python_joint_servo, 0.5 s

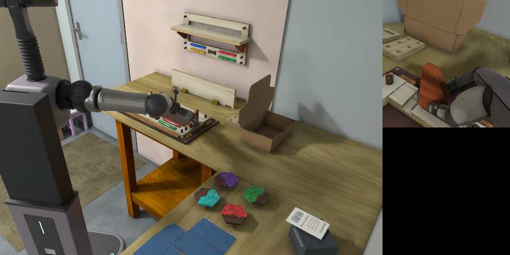R joints 124 92 33 106 -149 -81 159, 406 -532 935, 50 -28 -82, -44 -90 3, 9, tips 18 28 104, 19 50 106, 5 49 106, -10 48 103. Torso joints 827. Base. Camera -916 -742 1728, 84 14 -53, 17 -99 1
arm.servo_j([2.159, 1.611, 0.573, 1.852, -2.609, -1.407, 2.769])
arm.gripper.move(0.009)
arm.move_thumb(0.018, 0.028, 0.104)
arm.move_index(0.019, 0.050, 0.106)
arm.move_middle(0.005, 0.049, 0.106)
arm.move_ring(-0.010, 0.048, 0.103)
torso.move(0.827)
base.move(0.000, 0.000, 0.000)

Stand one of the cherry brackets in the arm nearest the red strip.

arm.servo_j([2.219, 1.685, 0.665, 1.901, -2.596, -1.499, 2.632])
arm.gripper.move(0.041)
arm.move_thumb(0.014, 0.011, 0.104)
arm.move_index(0.018, 0.068, 0.105)
arm.move_middle(0.004, 0.067, 0.105)
arm.move_ring(-0.010, 0.065, 0.103)
